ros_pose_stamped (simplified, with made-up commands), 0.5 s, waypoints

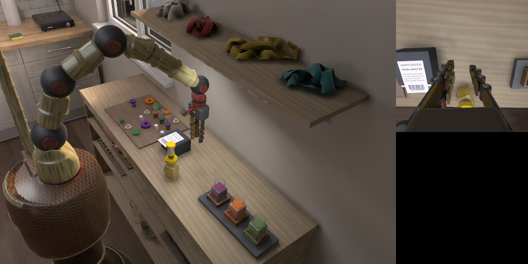R 634 -147 165, 0 0 -100, 1 -100 0, 32. Base. Camera -130 -1107 1112, 50 63 -60, 79 -61 2
pose: {position: {x: 0.6345, y: -0.1471, z: 0.1647}, orientation: {x: 1.000, y: 0.003, z: -0.001, w: 0.001}}
gripper: {position: 0.0323}
base: {forward: 0.0000, left: 0.0000, turn_left: 0.000}

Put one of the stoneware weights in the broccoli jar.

pose: {position: {x: 0.6953, y: 0.0408, z: 0.1221}, orientation: {x: 1.000, y: -0.001, z: 0.000, w: -0.003}}
base: {forward: 0.0002, left: 0.0000, turn_left: 0.000}
